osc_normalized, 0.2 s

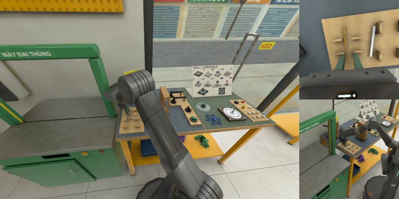R 153 610 14, 13 -11 -99, -62 -78 0, 25. Base. Head 47 38. Camera -112 67 589, 54 58 -61, 73 -68 0

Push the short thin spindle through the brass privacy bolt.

[-0.009, 0.007, 0.062, 0.000, 0.000, 0.000, 0.55, 0.000, 0.000, 0.000, 0.000, 0.000]
